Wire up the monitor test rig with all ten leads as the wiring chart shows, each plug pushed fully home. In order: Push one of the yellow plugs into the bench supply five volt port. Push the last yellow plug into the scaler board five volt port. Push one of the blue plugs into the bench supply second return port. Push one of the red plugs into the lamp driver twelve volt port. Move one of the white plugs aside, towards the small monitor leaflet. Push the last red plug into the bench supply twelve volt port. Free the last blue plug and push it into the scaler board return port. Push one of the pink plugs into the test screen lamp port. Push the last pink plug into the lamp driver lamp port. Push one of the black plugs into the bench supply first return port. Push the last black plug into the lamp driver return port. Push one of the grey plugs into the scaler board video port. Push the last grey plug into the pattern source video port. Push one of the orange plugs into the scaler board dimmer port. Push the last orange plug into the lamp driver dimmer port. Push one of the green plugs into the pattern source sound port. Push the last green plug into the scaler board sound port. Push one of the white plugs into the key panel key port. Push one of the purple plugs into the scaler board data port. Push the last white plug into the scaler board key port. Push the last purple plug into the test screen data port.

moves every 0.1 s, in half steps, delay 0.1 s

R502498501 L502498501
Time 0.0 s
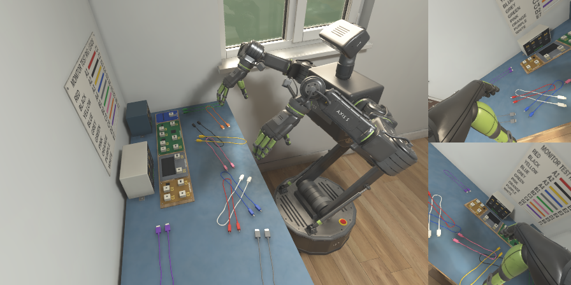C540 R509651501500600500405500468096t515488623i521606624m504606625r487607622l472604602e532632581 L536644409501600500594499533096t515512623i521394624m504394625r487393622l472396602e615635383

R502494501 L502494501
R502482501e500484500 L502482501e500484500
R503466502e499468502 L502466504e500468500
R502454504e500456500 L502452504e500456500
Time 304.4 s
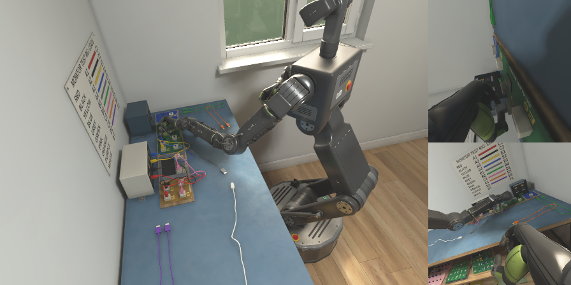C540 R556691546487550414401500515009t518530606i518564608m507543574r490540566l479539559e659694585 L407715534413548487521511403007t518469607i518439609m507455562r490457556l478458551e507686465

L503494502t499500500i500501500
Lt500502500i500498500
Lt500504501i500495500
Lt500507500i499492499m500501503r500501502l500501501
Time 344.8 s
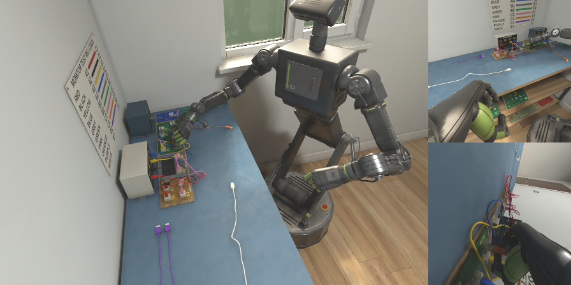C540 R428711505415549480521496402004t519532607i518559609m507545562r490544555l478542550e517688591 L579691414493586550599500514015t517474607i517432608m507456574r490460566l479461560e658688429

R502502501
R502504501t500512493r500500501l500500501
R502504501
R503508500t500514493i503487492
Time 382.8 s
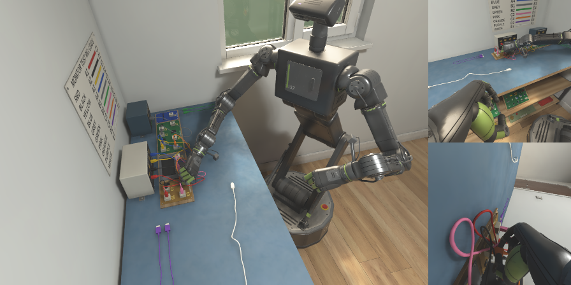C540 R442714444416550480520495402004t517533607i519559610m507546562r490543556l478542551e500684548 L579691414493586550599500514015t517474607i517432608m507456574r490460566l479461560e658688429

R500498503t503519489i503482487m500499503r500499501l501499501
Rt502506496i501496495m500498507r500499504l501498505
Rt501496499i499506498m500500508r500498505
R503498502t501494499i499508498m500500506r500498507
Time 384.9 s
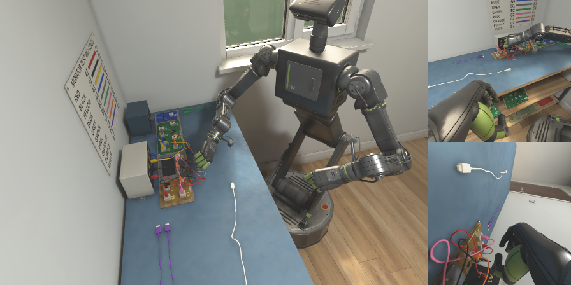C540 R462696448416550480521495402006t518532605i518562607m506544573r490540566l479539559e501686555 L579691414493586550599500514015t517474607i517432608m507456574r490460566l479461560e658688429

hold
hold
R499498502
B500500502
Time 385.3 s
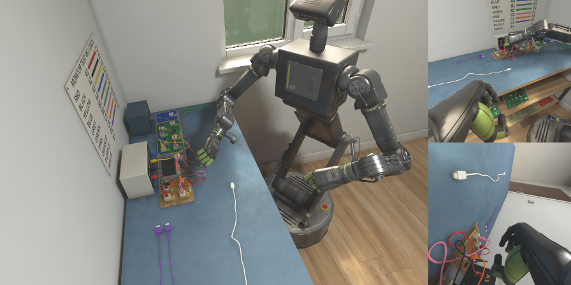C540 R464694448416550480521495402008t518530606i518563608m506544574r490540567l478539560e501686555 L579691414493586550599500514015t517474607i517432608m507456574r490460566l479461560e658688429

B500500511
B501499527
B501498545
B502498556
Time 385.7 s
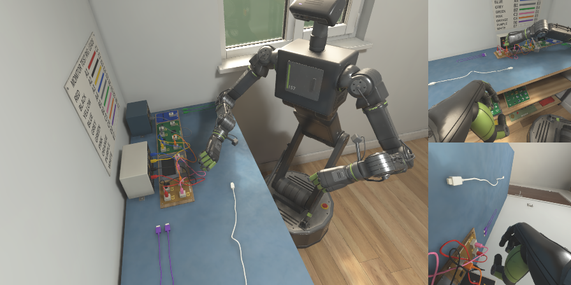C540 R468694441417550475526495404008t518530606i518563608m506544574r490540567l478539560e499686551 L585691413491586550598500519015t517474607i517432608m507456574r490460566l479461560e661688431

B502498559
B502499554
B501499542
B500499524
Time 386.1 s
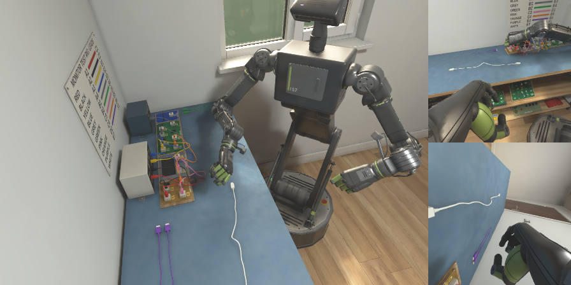C540 R483694418423550461543495410008t518530606i518563608m506544574r490540567l478539560e495686531 L603691411482586547593500536015t517474607i517432608m507456574r490460566l479461560e676688445

hold
hold
hold
hold
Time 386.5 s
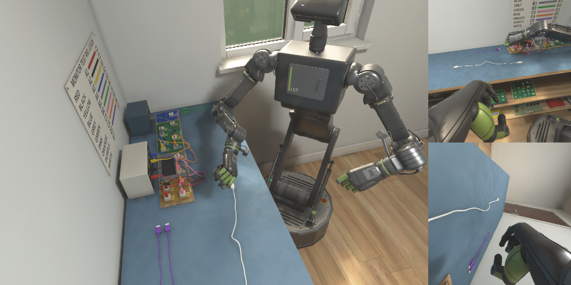C540 R485694417423550460544495410008t518530606i518563608m506544574r490540567l478539560e494686529 L605691412481586547593500538015t517474607i517432608m507456574r490460566l479461560e677688446

hold
hold
hold
R495500528498506496500
R487502557497512493500
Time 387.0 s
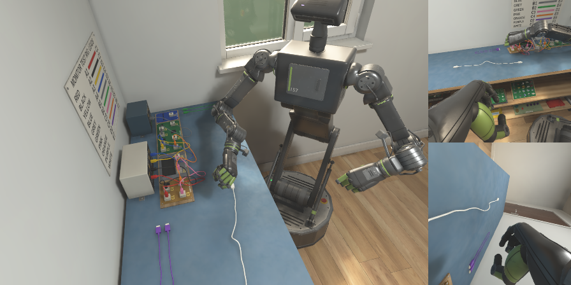C540 R484694418423551460543495410008t518530606i518563608m506544574r490540567l478539560e495686531 L605691412481586547593500537015t517474607i517432608m507456574r490460566l479461560e677688446

R480504587494520491500
R474504606489530487500
R471506617489538485500
R472508620486546485500
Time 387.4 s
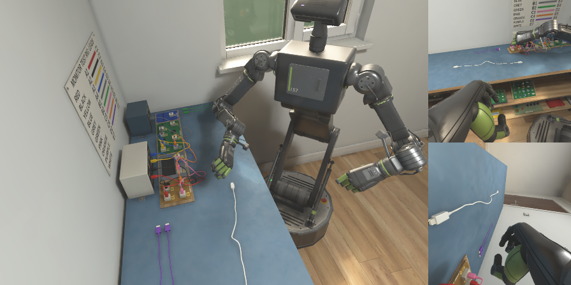C540 R481695434422554468530488405008t518530606i518563608m506544574r490540567l478539560e496688544 L605691412481586547593500537015t517474607i517432608m507456574r490460566l479461560e677688446

R472508620483552486500
R472508620481556489500
R472508620476560493500
R473508621473564496500e573526559
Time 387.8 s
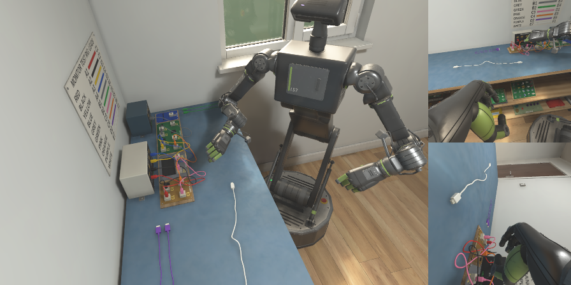C540 R474698463421561492489472405008t518530606i518563608m506544574r490540567l478539560e508694565 L605691412481586547593500537015t517474607i517432608m507456574r490460566l479461560e677688446

R473508618471564499500
R475508612469562502500
R475508608465560505500
R475508608461558507500
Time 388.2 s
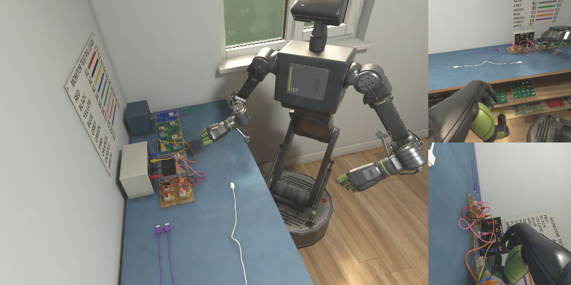C540 R469699485423562510454455424008t518530606i518564608m506544574r490540567l478539560e520697574 L605691412481586547593500537015t517474607i517432608m507456574r490460566l479461560e677688446

R475510605458556507500e570504530
R476508603457554509500e561502524
R478508600454552509500e559502517
R478508600453550508500
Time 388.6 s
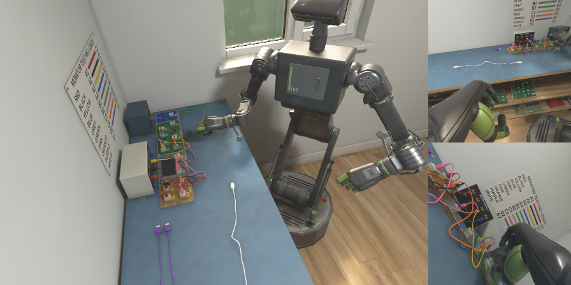C540 R464701508426564521433435464008t518530606i518563608m506544574r490540567l478539560e535698581 L605691412481586547593500537015t517474607i517432608m507456574r490460566l479461560e677688446

R477508599451548507500
R477508599448546505500
R477508599447544502500
R477508599448544500500
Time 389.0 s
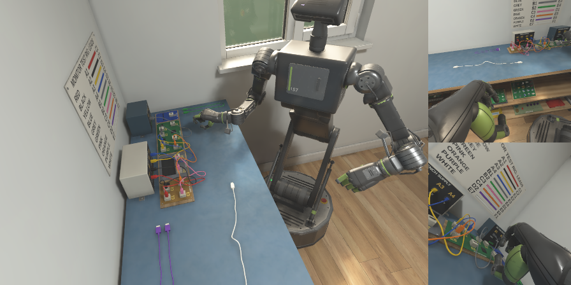C540 R460702529431569521432428515008t518530606i518563608m506544574r490540567l478539560e547698583 L605691412481586547593500537015t517474607i517432608m507456574r490460566l479461560e677688446

R478508600447544499500e520496507
R479508603445542498500e503488520
R475506608447542495500e504492515
R473508611447542492500e506500502
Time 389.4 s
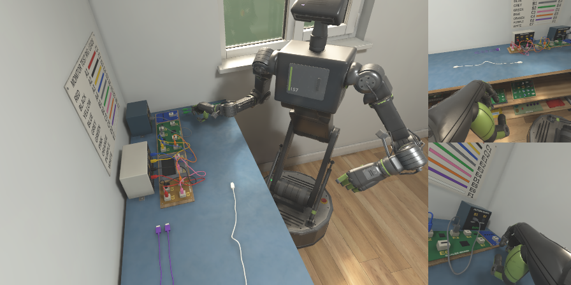C540 R455705553437577510445448565008t518530606i518563608m506544574r490540567l478539560e552697586 L605691412481586547593500537015t517474607i517432608m507456574r490460566l479461560e677688446

R475510615448542490500e502502497
R474516619451540490500e494500498
R474524616456536489500e488498504
R476532606464530489500
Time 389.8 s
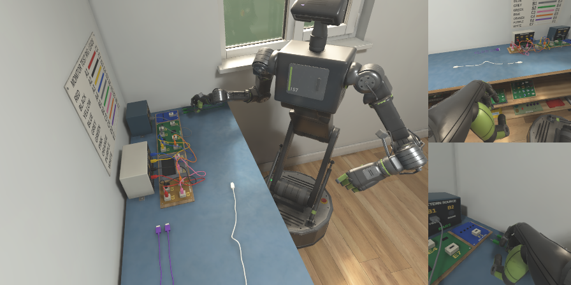C540 R450707574444583498464477590008t518530606i518563608m506544574r490540567l478539560e552697586 L605691412481586547593500537015t517474607i517432608m507456574r490460566l479461560e677688446

R481538585474522491500
R487536564485514494500
R493522534
hold
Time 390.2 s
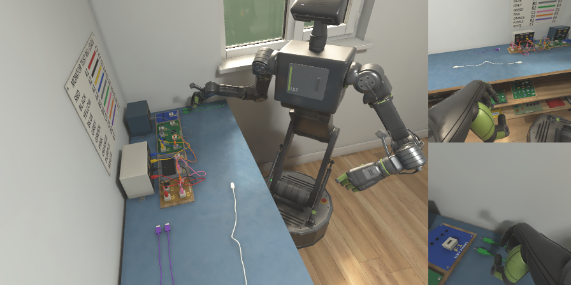C540 R445715594448585489479500598008t518530606i518564608m506544574r490540567l478539560e549696587 L605691412481586547593500537015t517474607i517432608m507456574r490460566l479461560e677688446

hold
hold
hold
hold
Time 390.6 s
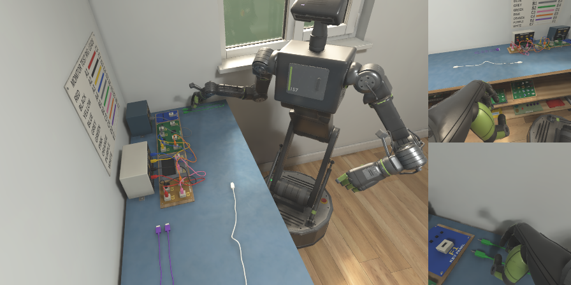C540 R445716594448585489479500598008t518530606i518564608m506544574r490540567l478539560e550696587 L605691412481586547593500537015t517474607i517432608m507456574r490460566l479461560e677688446

R498500496
hold
hold
hold
R489510492
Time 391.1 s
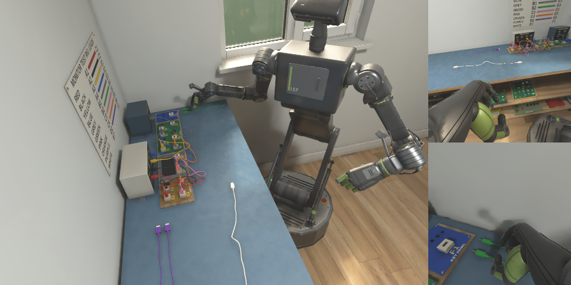C540 R445716594448585489479500598008t518530606i518564608m506544574r490540567l478539560e549696586 L605691412481586547593500537015t517474607i517432608m507456574r490460566l479461560e677688446

R477522484500502500500
R480530483e484506488
R488534489
R493528495
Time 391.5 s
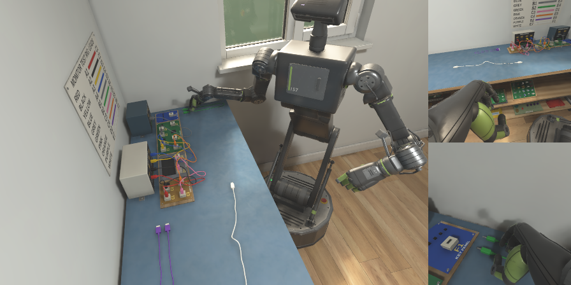C540 R442720591448585490480500598008t518530606i518564608m506544574r490540567l478539560e547698584 L605691412481586547593500537015t517474607i517432608m507456574r490460566l479461560e677688446

R492518497
R487508498
R481504496
R477500494
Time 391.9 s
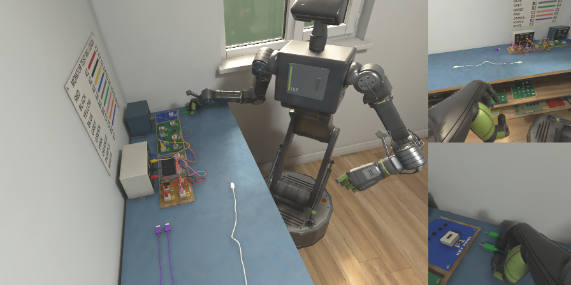C540 R440724591448585490480500598008t518530606i518563608m506544574r490540567l478539560e545698583 L605691412481586547593500537015t517474607i517432608m507456574r490460566l479461560e677688446

R477500494
R481500496i499500500
R485500497
R492502497
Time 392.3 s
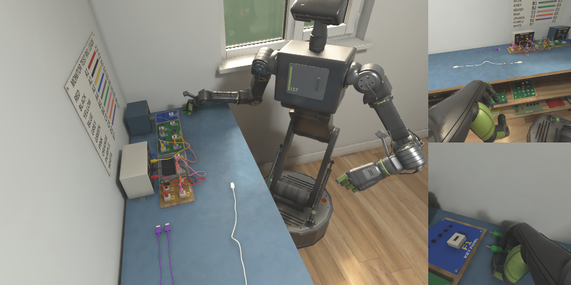C540 R435725590448585490480500598008t518530606i518563608m506544574r490540567l478539560e540699582 L605691412481586547593500537015t517474607i517432608m507456574r490460566l479461560e677688446

hold
R503502500
hold
hold
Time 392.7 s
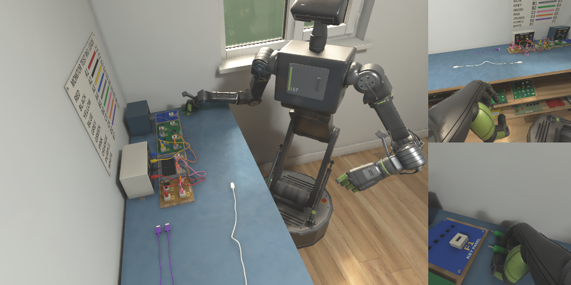C540 R434725590448585490480500598008t518530606i518564608m506544574r490540567l478539560e540699581 L605691412481586547593500537015t517474607i517432608m507456574r490460566l479461560e677688446

Rt499504500i500495500
hold
Ri501495500
Rt500503500i501495500
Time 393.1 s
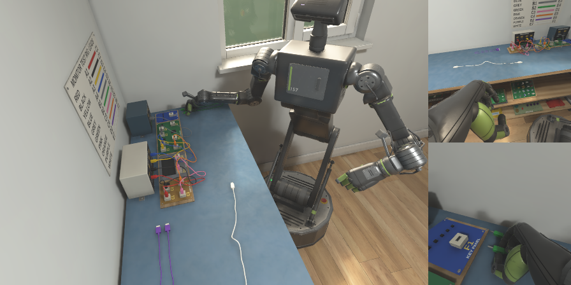C540 R435725590448585490480500598003t518533606i518559608m506544574r490540567l478539560e540699582 L605691412481586547593500537015t517474607i517432608m507456574r490460566l479461560e677688446

Ri501495500
Rt500501501i499500500
Rt500504498i501494497m500500499r500500498l501500499
Rt501510495i502489494m500500497r500500497l501500497
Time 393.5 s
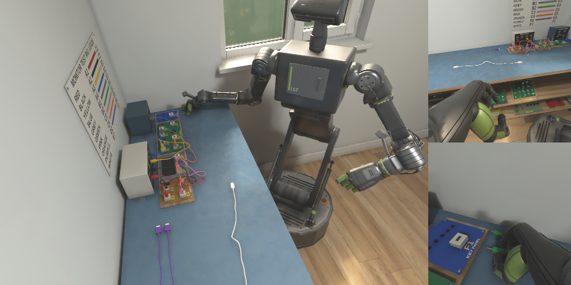C540 R435725590448585490480500598001t518534607i518557608m506544574r490540567l478539560e540699581 L605691412481586547593500537015t517474607i517432608m507456574r490460566l479461560e677688446

Rt501514492i503485491r500500497
Rm500500497r500500497l501500497
Rt501515492m500500497r500500497
Rm500500497r500500497l501500498
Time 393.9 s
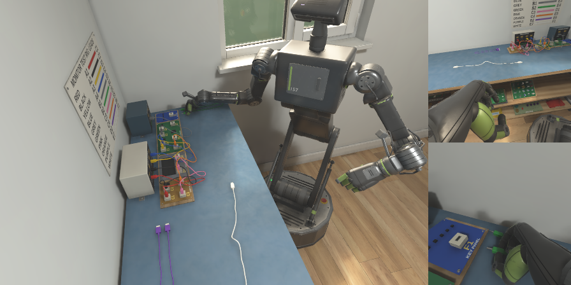C540 R435725590448585490480500598000t518535606i519556608m506544570r490540562l479539556e540699581 L605691412481586547593500537015t517474607i517432608m507456574r490460566l479461560e677688446

Rm500500497r500500497l500500498
R499498502
R499476502m500500497r500501497l500500498
R502450497t501513493i502487492m500500497l500501498e491492516
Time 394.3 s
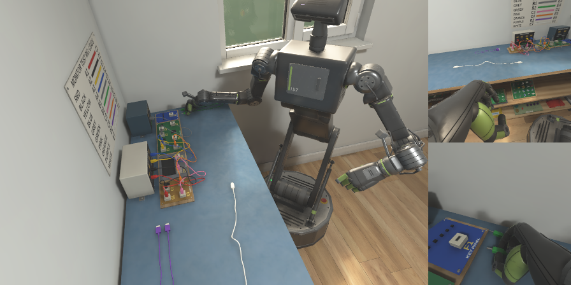C540 R435725590448585490481500598000t518535606i519556608m507544567r490540560l479539554e540699582 L605691412481586547593500537015t517474607i517432608m507456574r490460566l479461560e677688446

R521436473500496500500t500508496i501491495m500500497r500501498l500501498e502494514
R543440450500494500500t500506497i501493496m500501498r499501498e516502502
R559456431500494500500t500507496i501492495l500501499e530506492
R567472423500492497500t501509495i502490494m500501499r500501499e536510487
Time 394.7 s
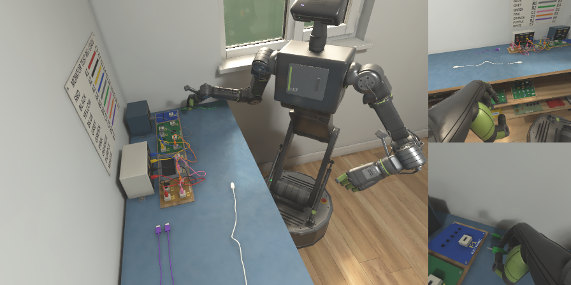C540 R443712581448585488477500597001t518535606i519556608m507545563r490541557l478540552e543698583 L605691412481586547593500537015t517474607i517432608m507456574r490460566l479461560e677688446

R568482418500490497500t501510495i502489494r500502499l500501499e540508489
R566486417500490500500t501512494i502488493e531496508
R563488415500488500500t501513493i503487492e523494509
R558492411498488499500t501514492i501486490e516504492
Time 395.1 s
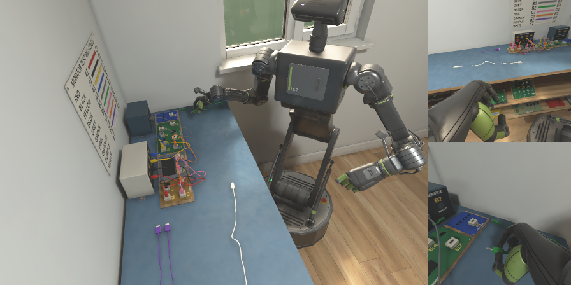C540 R457708563450585485470499595000t518535606i523556608m507545563r490543556l478541551e550699583 L605691412481586547593500537015t517474607i517432608m507456574r490460566l479461560e677688446

R552494407498486499500e507514476
R545494402500486497500t503515492e497518466
R538498397500486497500e487518459
R532500395498486499500e484520454
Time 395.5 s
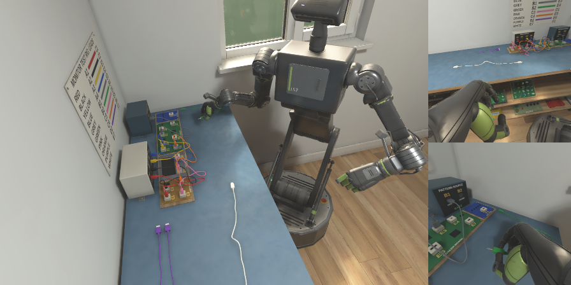C540 R467707545452586481462500593001t517535606i519556608m507545563r490543556l478541551e550701578 L605691412481586547593500537015t517474607i517432608m507456574r490460566l479461560e677688446

R530500396498486499500e483520448
R528498398498486499500t502513493i503488492e482520443
R528500398499486502500t502514492i503487491e487520435
R530500399499488502500t501510495i502490494e499520426
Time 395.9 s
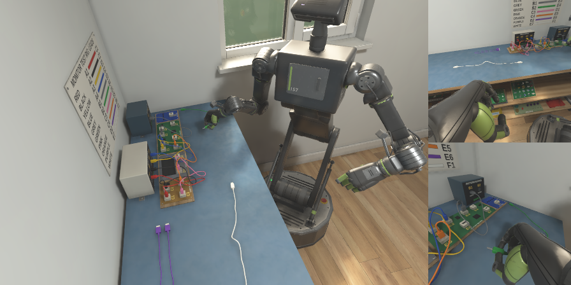C540 R473707523454585476453500588001t518535606i518556608m507545563r490543556l478541551e547705567 L605691412481586547593500537015t517474607i517432608m507456574r490460566l479461560e677688446

R531500397498488499500t501509496i502492495e500514424
R530500396498488499500t501507497i501493496e496508426
R528500398500488500500e496506429
R529498400499490502500e498502427
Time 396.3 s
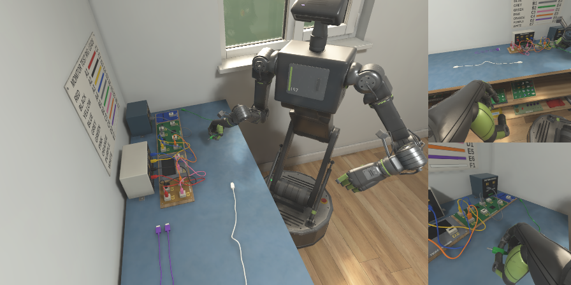C540 R480707500456585472446500584001t518534606i518556608m507545563r490543556l478541551e546708551 L605691412481586547593500537015t517474607i517432608m507456574r490460566l479461560e677688446

R529498403497492500500e500500427
R527500406498494499500e500496431
R524500421498494499500e493494441
R518498439e495494455
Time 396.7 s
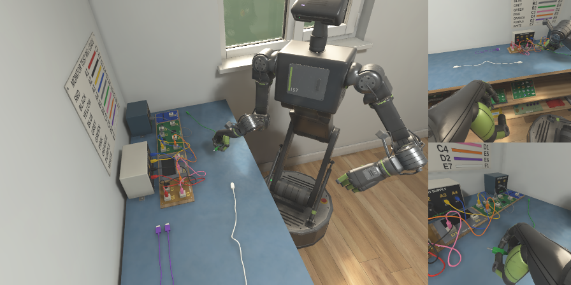C540 R486707479457585470441500581001t518534606i518556608m507545563r490543556l478541551e545708535 L605691412481586547593500537015t517474607i517432608m507456574r490460566l479461560e677688446

R509498470t501508496
R503498492t501507497
hold
hold
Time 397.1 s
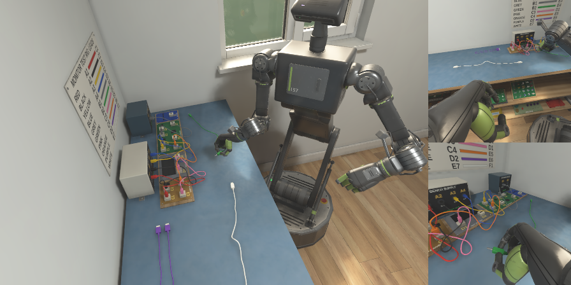C540 R488707473457585469441500581001t518534606i518556608m507545563r490543556l478541551e545707529 L605691412481586547593500537015t517474607i517432608m507456574r490460566l479461560e677688446

hold
hold
R498498506
hold
hold
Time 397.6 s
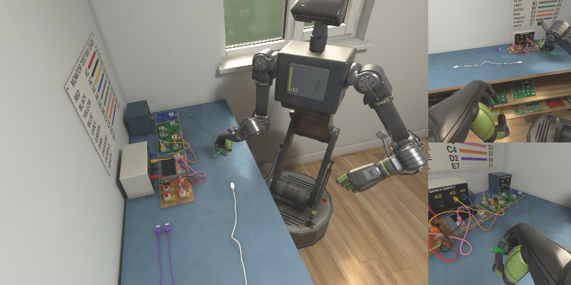C540 R488707474458585469441500580001t518534607i518556609m507545563r490543556l478541551e545707530 L605691412481586547593500537015t517474607i517432608m507456574r490460566l479461560e677688446

hold
R489498526500502500500t502510495i502490494
R478496555t502511494
R468494583500504500500t502512494i503489493
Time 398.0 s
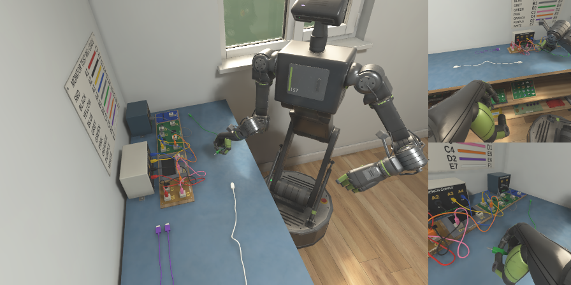C540 R486707477457585469441500581001t518534607i518556608m507545563r490543556l478541551e545708531 L605691411481586547593500537015t517474607i517432608m507456574r490460566l479461560e677688446

R461494600499506502500t501512494e488504575
R458494608500508503500e488500582
R459492610500508503500e494496581
R459492610500510503500e499492578
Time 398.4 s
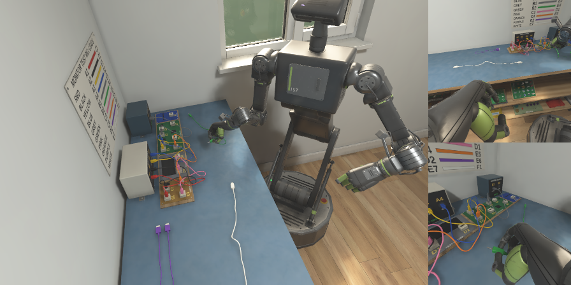C540 R478706498455584471445500583001t518534607i519556608m507545563r490543556l478541551e543708546 L605691412481586547593500537015t517474607i517432608m507456574r490460566l479461560e677688446

R459492610500510503500e502490577
R457492609500510503500e505486572
R457492609500512503500e510482569
R459492610500512503500t501515492i503486491e513480565
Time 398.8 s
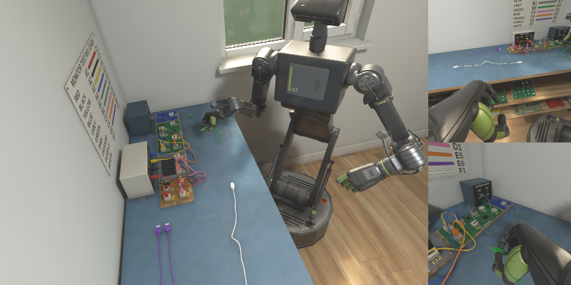C540 R468704525451583474452499587001t518534607i519556608m507545563r490543556l478541551e544705567 L605691412481586547593500537015t517474607i517432608m507456574r490460566l479461560e677688446

R459492610499512502500t501517491i503484490e513480561
R459492610500512503500t502519489i504482488e515478555
R458492608499514504500t502521487i504480486e514478549
R456494606499514504500t503523485i505479483e510480541
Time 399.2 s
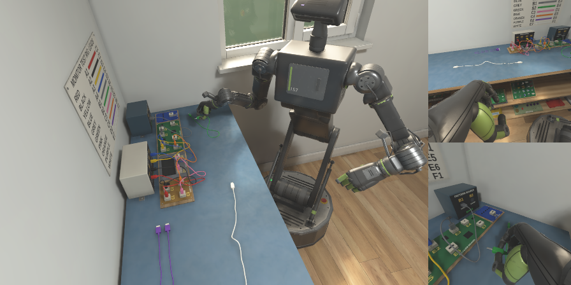C540 R460703545448582477458499591001t518535607i519556609m507545563r490543556l478541551e546702576 L605691412481586547593500537015t517474607i517432608m507456574r490460566l479461560e677688446

R450492605500512503500t503524484i505478482e500482534
R436490594500512503500e477484525
R420488578499512504500e452488515
R405488555499512504500e429490504
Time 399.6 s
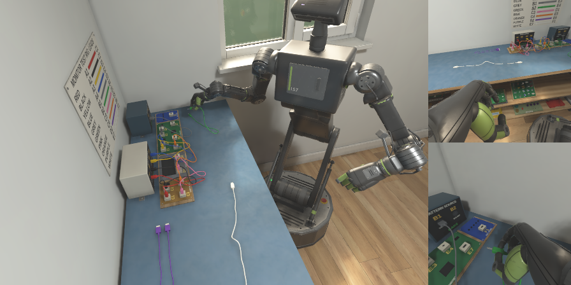C540 R448701567445581481466499594001t518535607i519556609m507545563r490543556l478541551e545698584 L605691412481586547593500537015t517474607i517432608m507456574r490460566l479461560e677688446

R394488535499510504500e410488492
R387486521499510504500e400484485
R384486511500510503500e399480480
R384492508500508503500e402474475
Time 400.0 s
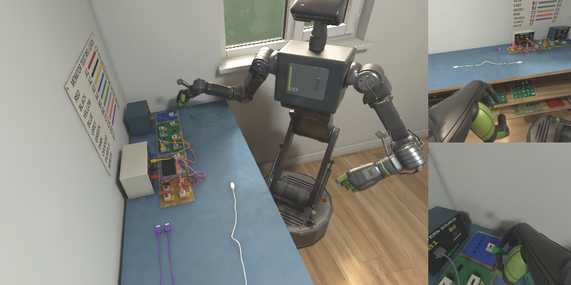C540 R422698575441579485474500597001t518535607i519556609m507545563r490543556l478541551e522694583 L605691412481586547593500537015t517474607i517432608m507456574r490460566l479461560e677688446

R388504506500506503500e414470473
R404530501500506503500e432478471
R422554496500504503500e452486468
R447562492e471496472
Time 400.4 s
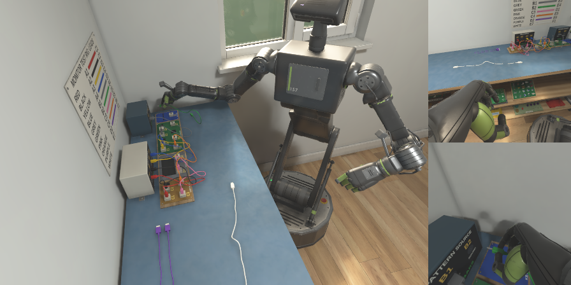C540 R402702576439578487478500598001t518535607i519556609m507545563r490543556l478541551e509689578 L604691412481586547593500537015t517474607i517432608m507456574r490460566l479461560e677688446

R468552490500502503500e483500478
R487532494
hold
R502498497t503522485i505479484
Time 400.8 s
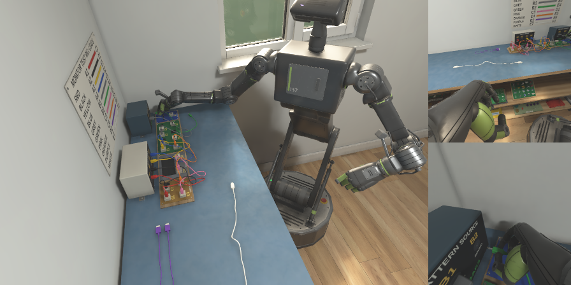C540 R396711576438578487480500598001t518535607i519556609m507545563r490543556l478541551e505689574 L604691412481586547593500537015t517474607i517432608m507456574r490460566l479461560e677688446

Rt502518489i504483488m500501499r500501499l500501499
Rt502514492i503486491m500501498
Rt501512493i502488492m500500499
hold
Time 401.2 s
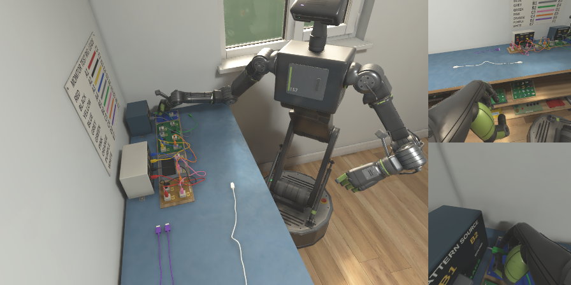C540 R396711575438578487480500598001t518535607i520556609m507546561r490544555l478542550e505689574 L605691412481586547593500537015t517474607i517432608m507456574r490460566l479461560e677688446

R502496497i501488492m500499501l500500501
R503496495
hold
hold
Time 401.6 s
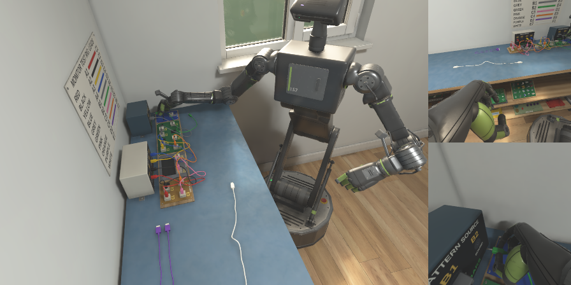C540 R396711575438578487480500598001t517534607i519556609m507545562r490544555l477542550e505689574 L605691412481586547593500537015t517474607i517432608m507456574r490460566l479461560e677688446

hold
R496492499501500496500
R489488495503502490500
R486484492503504485500
